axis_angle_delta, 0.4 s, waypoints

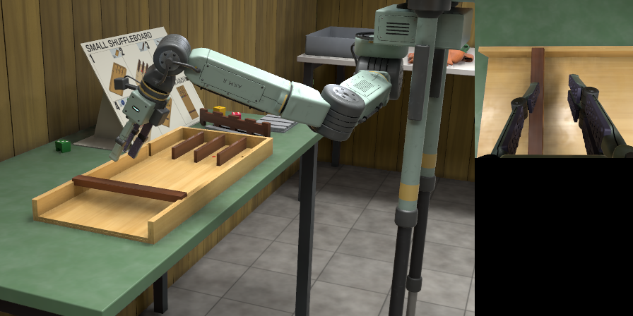R 650 532 118, 50 1 -87, 1 -100 0, 44. Base. Camera -140 1724 543, 38 -87 -30, -91 -41 1

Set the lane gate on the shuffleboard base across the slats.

position: 9.1 -10.5 1.7; rotation: -0.02 -0.99 -0.10 25.3
base: 0.0 0.0 0.0
